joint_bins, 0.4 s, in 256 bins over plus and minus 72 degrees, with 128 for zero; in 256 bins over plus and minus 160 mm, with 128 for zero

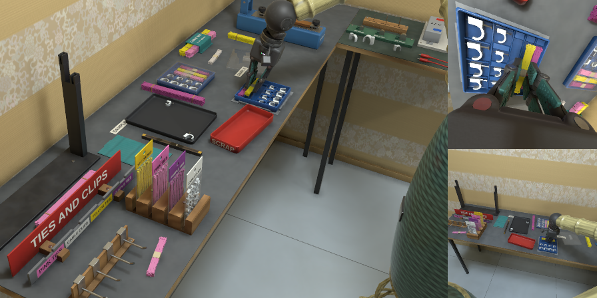R joints 157 54 15 118 -75 -56 135, 661 -422 42, 22 -3 -98, 97 -9 22, 14. Torso joints 433. Base. Camera 343 949 841, 22 -77 -60, -94 -33 8

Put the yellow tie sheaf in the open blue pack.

127 128 127 128 127 130 129 22 128 128 128 128
